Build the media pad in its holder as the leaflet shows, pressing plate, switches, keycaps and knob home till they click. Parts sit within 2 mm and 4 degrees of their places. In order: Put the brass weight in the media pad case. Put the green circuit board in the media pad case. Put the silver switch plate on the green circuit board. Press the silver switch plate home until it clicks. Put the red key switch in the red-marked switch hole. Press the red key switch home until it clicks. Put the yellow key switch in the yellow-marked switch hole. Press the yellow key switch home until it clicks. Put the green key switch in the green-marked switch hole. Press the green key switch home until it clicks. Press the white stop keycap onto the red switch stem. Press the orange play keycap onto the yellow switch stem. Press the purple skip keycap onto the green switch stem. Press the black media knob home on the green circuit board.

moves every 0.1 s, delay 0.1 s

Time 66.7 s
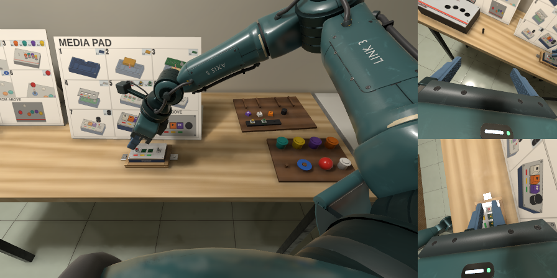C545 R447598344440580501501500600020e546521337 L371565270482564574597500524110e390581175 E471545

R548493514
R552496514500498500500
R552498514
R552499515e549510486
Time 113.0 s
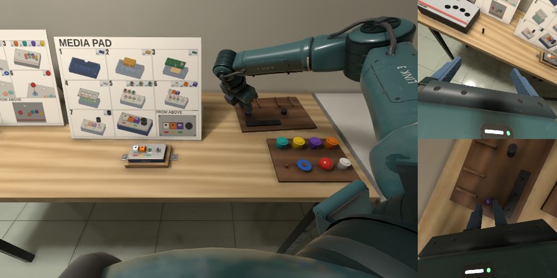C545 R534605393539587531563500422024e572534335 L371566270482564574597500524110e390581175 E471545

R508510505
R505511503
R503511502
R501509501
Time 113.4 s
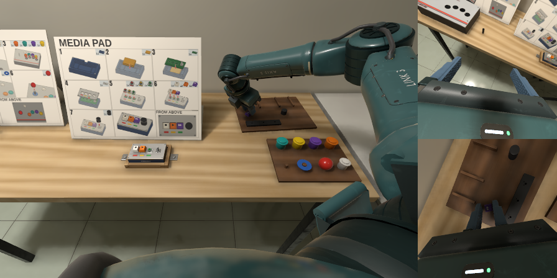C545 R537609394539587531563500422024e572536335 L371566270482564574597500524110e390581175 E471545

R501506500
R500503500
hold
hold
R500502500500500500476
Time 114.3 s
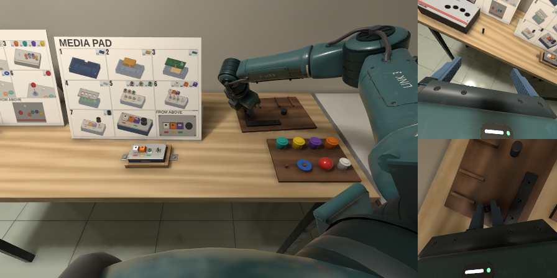C545 R537611395539586532563501422016e572537335 L371566270482564574597500524110e390581175 E471545

R501490499
R499482492
R497479478
R492480467e513487494
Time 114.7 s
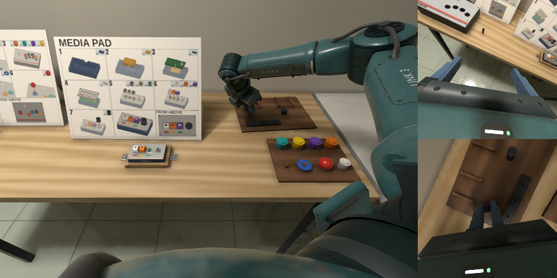C545 R537606392539587532563500423016e573535334 L371566270482564574597500524110e390581175 E471545

R485484460e507487496
R476488458
R469490460
R464492464
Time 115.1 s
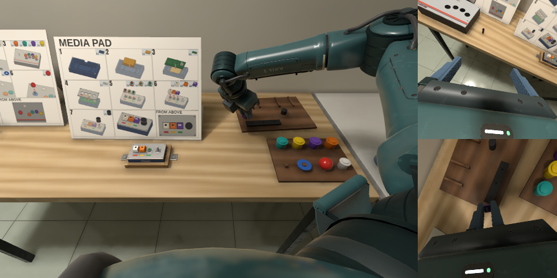C545 R529600376539586532563500423016e576531333 L371565270481564574597500524110e390581175 E471545

R461493468500502500500
R458494471500505500500
R456495474500508500500e457495508
R455496477500510500500
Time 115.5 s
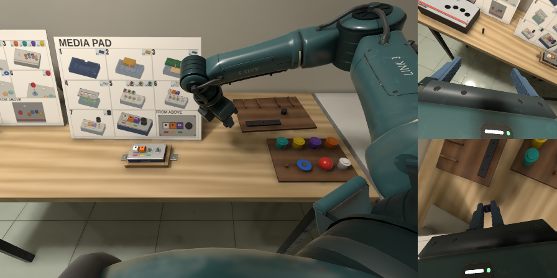C545 R513597362540586530560500420016e565529336 L371565270481564574597500524110e390581175 E471545

R453496479500512500500
R453497481500514500500
R452498483500515501500e445495495
R452498485500516501500e444489490
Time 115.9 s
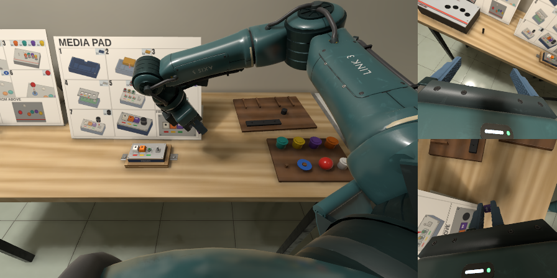C545 R493595353546586522543500410016e543529338 L371565270481564574597500524110e390581175 E471545

R452497486500516500500e445493486
R453499487500517500500e446498482
R454501489501518501500e448502479
R456501491501517501500
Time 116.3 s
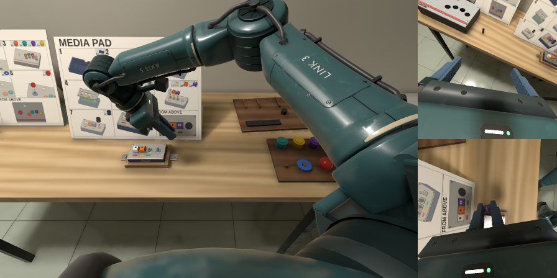C545 R473594347550586510520499402016e520527332 L371565270481564574597500524110e390581175 E471545

R460504492501516500500
R471509495500512500500
R486513498
R498512500
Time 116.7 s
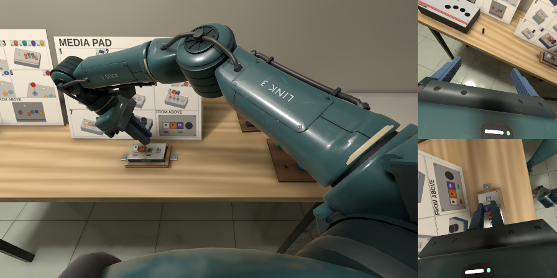C545 R458597344550586499500499400016e501533323 L371565270481564574597500524110e390581175 E471545

R501507501501500501500
hold
hold
hold
R502504498
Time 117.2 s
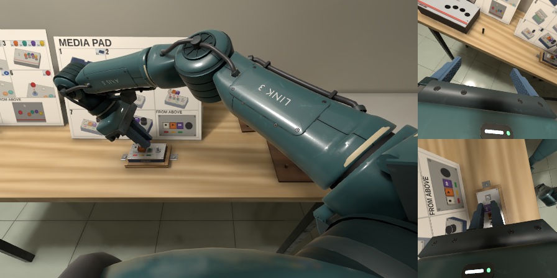C545 R458600344550587500500500400016e500535322 L371565270482564574597500524110e390581175 E471545

R503507497
R502509498
R501509500
R500508500
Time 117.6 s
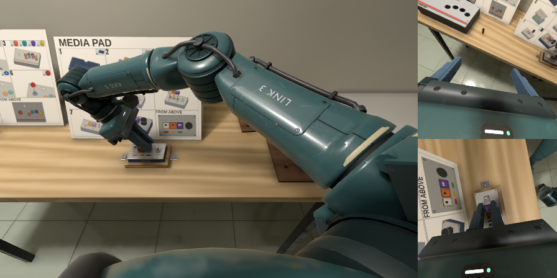C545 R459602344550587500500500400016e501536323 L371565270482564574597500524110e390581175 E471545

R500508500
R500509500
R500510500
R500512500
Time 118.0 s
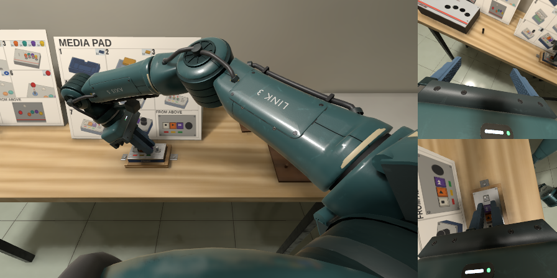C545 R459605344550587500499500400016e501538323 L371565270481564574597500524110e390581175 E471545

R500515500
hold
R500513500
R500507500
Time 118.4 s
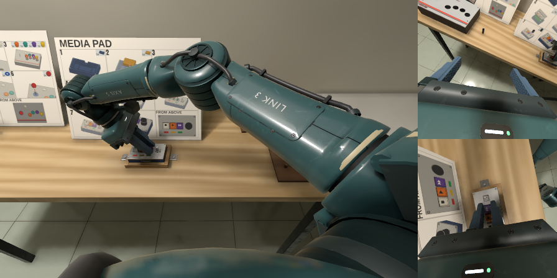C545 R459606344551586501499501400016e500539323 L371565270481564574597500524110e390581175 E471545

R500500500
R500499500
hold
hold
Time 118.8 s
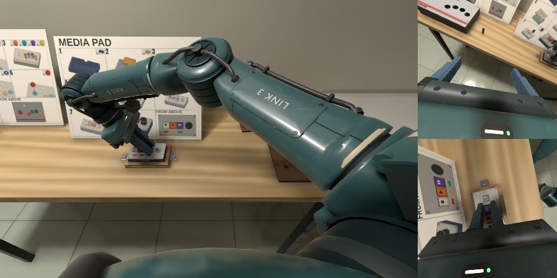C545 R459605344550587500500500400016e501538323 L371565270482564574597500524110e390581175 E471545

hold
R499499500500500500510
R499500500500500500508
R500500500
hold
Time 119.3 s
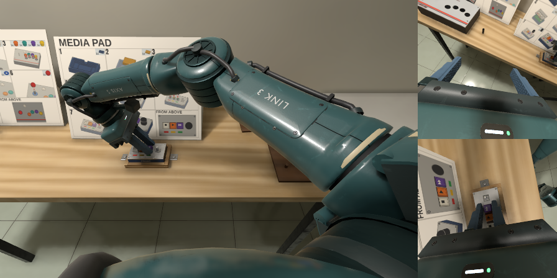C545 R459605344550587500500500400024e501538323 L371565270481564574597500524110e390581175 E471545

R500498500
R500491500
R502483501500499500500
R512473505500495500500
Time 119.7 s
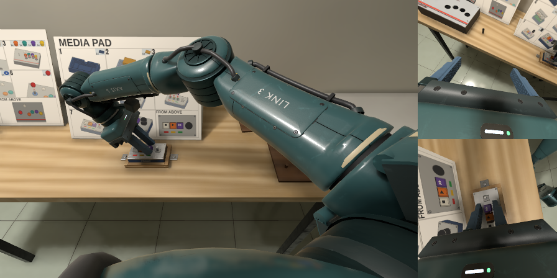C545 R459602344550587500500500400024e502535323 L371565270482564574597500524110e390581175 E471545

R524467510500490499500
R538471516500486498500
R546480520499482498500
R551487522499480498500
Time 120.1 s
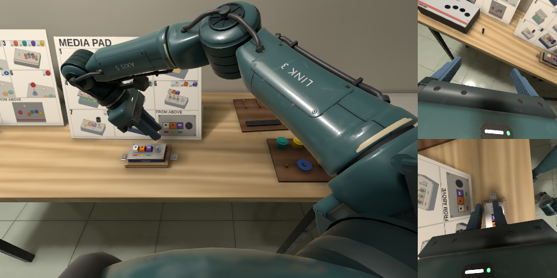C545 R468592347550586507513501401024e512526328 L371565270482564574597500524110e390581175 E471545

R551490522500479498500
R551493522500479498500
R551494522500479498500
R551496522500480498500
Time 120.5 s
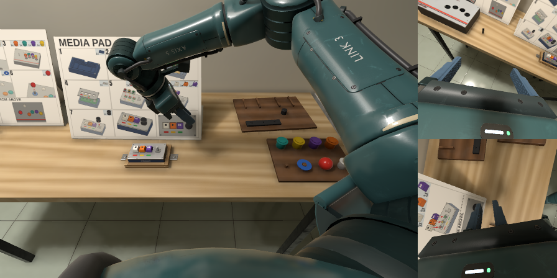C545 R490587357548585523542500409024e534518334 L371565270482564574597500524110e390581175 E471545

R551497522501480498500
R551499522501479498500e558495494
R551500521500479499500
R550501521500479499500e566514487
